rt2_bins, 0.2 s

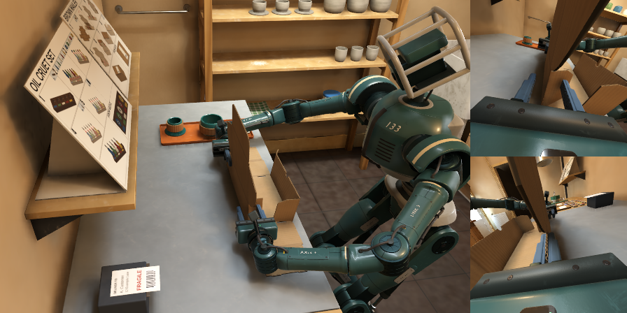R 575 -119 927, -1 100 0, 100 1 0, 3. L 562 121 913, 2 -100 -8, -100 -2 0, 50. Base. Camera 779 1032 1728, -15 -82 -55, -99 16 3

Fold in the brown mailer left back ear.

0 128 128 128 128 128 128 255 130 122 127 120 128 127 232 128 128 128
